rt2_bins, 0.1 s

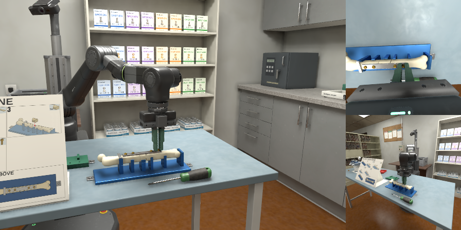R 710 313 933, 0 0 -100, -2 100 0, 7. Base. Camera 1522 51 1227, -91 35 -21, 36 93 1

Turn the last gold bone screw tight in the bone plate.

0 128 128 128 128 128 88 255 128 128 128
